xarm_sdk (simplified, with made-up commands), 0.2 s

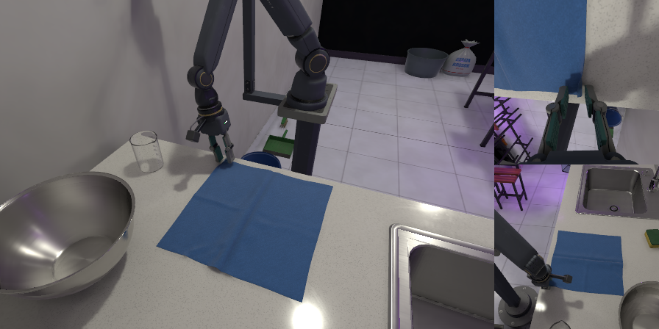R 411 -160 933, 1 21 -98, -3 -98 -21, 26. Camera 964 140 1413, -72 -30 -63, -38 93 -1
arm.set_servo_cartesian([410.9, -160.0, 933.5, -167.8, 0.0, -1.8])
arm.set_gripper_position(231)

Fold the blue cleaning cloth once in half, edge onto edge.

arm.set_servo_cartesian([411.8, -162.7, 933.4, -172.6, 0.1, -1.8])
